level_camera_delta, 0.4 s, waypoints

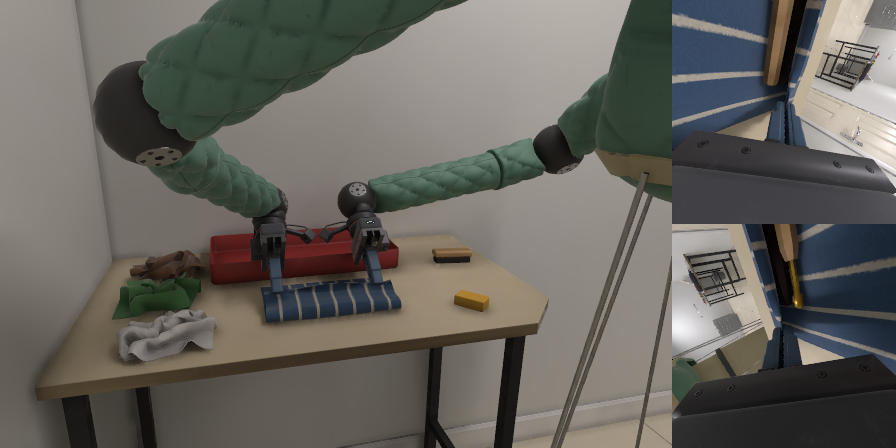R 82 375 882, 17 61 -77, -13 79 60, 3. L -115 375 840, 17 62 -77, 13 -79 -60, 3. Base. Camera 417, 0 28 96, 100 0 0

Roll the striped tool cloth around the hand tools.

R500501502500500500520 L501501501500500500520 B500500500
